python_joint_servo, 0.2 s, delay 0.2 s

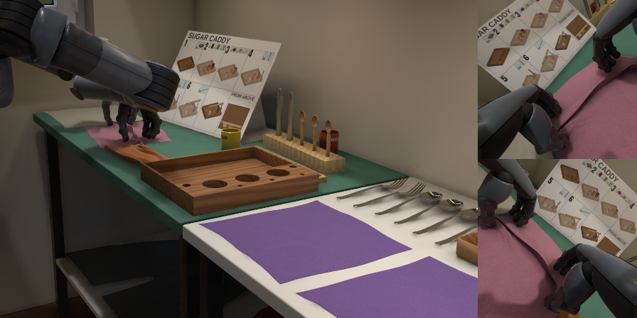R joints 54 37 -74 109 24 -86 94, 553 -13 819, 0 0 -100, 98 -17 0, 49, tips 16 14 124, 27 80 125, 6 80 125, -16 80 121. L joints 61 62 -79 103 51 -39 43, 628 142 819, 1 0 -100, -88 47 -1, 42, tips 17 -18 123, 26 -76 125, 6 -76 125, -15 -76 121. Torso joints 602. Base. Camera -591 -1310 1264, 74 61 -29, 64 -77 2
right.servo_j([0.941, 0.652, -1.298, 1.902, 0.417, -1.505, 1.639])
right.gripper.move(0.049)
right.move_thumb(0.016, 0.014, 0.124)
right.move_index(0.027, 0.080, 0.125)
right.move_middle(0.006, 0.080, 0.125)
right.move_ring(-0.016, 0.080, 0.121)
left.servo_j([1.059, 1.090, -1.386, 1.806, 0.898, -0.679, 0.746])
left.gripper.move(0.042)
left.move_thumb(0.017, -0.018, 0.123)
left.move_index(0.026, -0.076, 0.125)
left.move_middle(0.006, -0.076, 0.125)
left.move_ring(-0.015, -0.076, 0.121)
torso.move(0.602)
base.move(0.000, 0.000, 0.000)

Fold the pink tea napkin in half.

right.servo_j([0.935, 0.649, -1.303, 1.893, 0.409, -1.496, 1.640])
right.gripper.move(0.050)
right.move_ring(-0.015, 0.080, 0.121)
left.servo_j([1.053, 1.081, -1.388, 1.795, 0.891, -0.673, 0.746])
left.move_ring(-0.015, -0.075, 0.121)
